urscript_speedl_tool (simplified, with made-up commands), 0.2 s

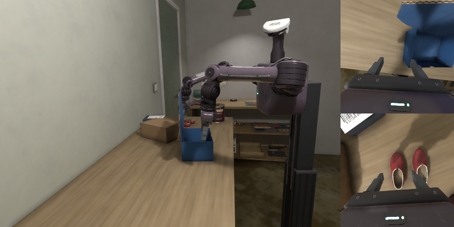R 73 441 1705, -17 98 11, 55 0 84, 78. L 137 339 991, -14 97 18, 11 -17 98, 76. Base. Camera 519, -1 23 97, 100 5 0

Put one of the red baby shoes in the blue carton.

right: speedl(in_tool([-0.039, 0.001, 0.071, -0.02, 0.00, 0.08]), a=5)
right: rq_move(65)
left: speedl(in_tool([0.000, 0.000, 0.000, 0.00, 0.00, 0.00]), a=5)
left: rq_move(79)
set_base([0.000, 0.000, 0.00])
